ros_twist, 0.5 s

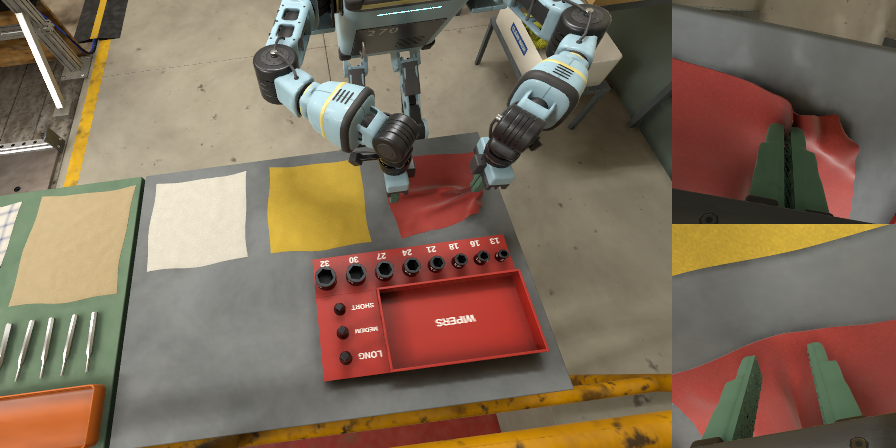R 622 -114 35, 0 7 -100, -100 4 1, 36. L 639 92 34, 0 -6 -100, 100 -5 0, 3. Base. Camera 1029 -267 775, -42 0 -91, 12 99 -6

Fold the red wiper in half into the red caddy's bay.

right_twist: {linear: {x: 0.000, y: 0.000, z: 0.000}, angular: {x: 0.00, y: 0.00, z: 0.00}}
right_gripper: {position: 0.036}
left_twist: {linear: {x: 0.010, y: 0.000, z: -0.036}, angular: {x: 0.00, y: 0.00, z: 0.00}}
left_gripper: {position: 0.005}
cmd_vel: {linear: {x: 0.000, y: 0.000}, angular: {z: 0.000}}
